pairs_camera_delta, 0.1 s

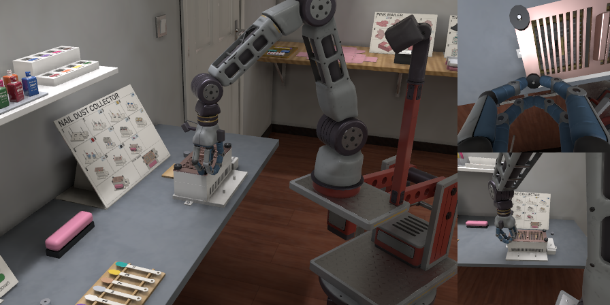R -59 52 1456, 1 91 41, 49 -36 80, 17, tips 16 -16 146, 18 16 146, -18 5 142, -18 -5 142. Base. Camera 1530, 0 -92 -40

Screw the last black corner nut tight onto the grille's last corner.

position x=+0 y=+0 z=+0 rotation rx=-0.1 ry=+0.3 rz=+0.2 grip=-14 thumb thumb_x=+1 thumb_y=+8 thumb_z=-3 index index_x=+0 index_y=-12 index_z=-5 middle middle_x=+0 middle_y=-8 middle_z=-3 ring ring_x=+0 ring_y=+7 ring_z=-4 | base forward=+0 left=+0 turn_left=+0.0
